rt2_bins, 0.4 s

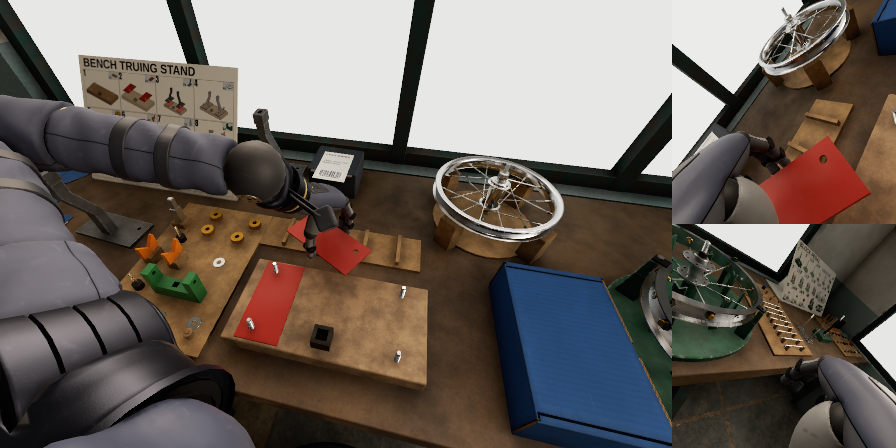R 304 -520 111, 19 -8 -98, 89 -41 21, 85, tips 15 -3 124, 23 97 125, 6 97 125, -10 40 66, -22 39 59. L 412 259 86, 1 -1 -100, -99 17 -1, 68, tips 15 -3 125, 24 -85 125, 6 -86 125, -10 -42 56, -22 -41 52. Base. Head 34 45. Camera 117 45 491, 58 39 -71, 56 -83 0

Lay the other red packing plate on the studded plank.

0 128 128 128 128 128 128 29 128 128 128 128 128 128 128 128 128 128 128 128 128 128 128 111 80 138 128 128 43 113 128 128 128 128 128 128 128 128 128 128 128 128 128 128 128 128 128 128 128 128
